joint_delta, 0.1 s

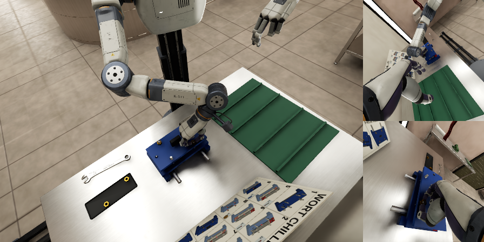R joints 63 11 -84 75 43 -114 145, 550 -89 85, 0 0 -100, 12 -99 0, 6, tips 17 32 107, 18 60 108, 7 45 63, -10 42 57, -22 41 51. L joints 107 83 -95 129 114 -64 -25, 387 243 347, 0 0 -100, -37 93 0, 70, tips 15 -5 125, 24 -89 125, 6 -89 125, -10 -40 66, -22 -40 59. Torso joints 838. Base. Camera 898 -171 745, -57 9 -82, 29 95 -10

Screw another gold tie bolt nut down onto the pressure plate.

R522547442588468574389506t500495501i499505500m500500500r500499500l500500500 L499499499502498502502501t500500500i500500500m500499500l500500500 T501 B500500500
